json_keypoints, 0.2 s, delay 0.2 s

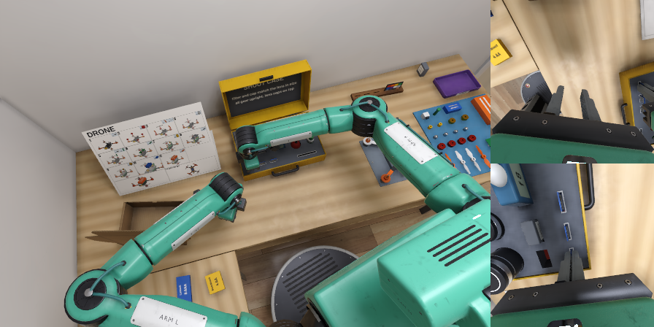R 608 58 66, 1 0 -100, -97 26 -1, 1. L 463 197 152, 0 0 -100, 70 -71 0, 32. Base. Camera 189 226 1097, 39 -14 -91, -49 -87 -8
{"right": {"points": [607.6, 58.1, 186.3, 618.5, 55.0, 66.3, 598.2, 60.5, 66.2]}, "left": {"points": [462.8, 197.8, 272.0, 480.8, 179.1, 152.0, 444.4, 215.8, 151.9]}, "base": [0.0, 0.0, 0.000]}

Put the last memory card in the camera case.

{"right": {"points": [608.7, 58.1, 185.6, 624.4, 53.5, 65.6, 592.5, 62.0, 65.6]}, "left": {"points": [462.8, 197.8, 272.0, 480.7, 179.0, 152.0, 444.3, 215.7, 152.0]}}
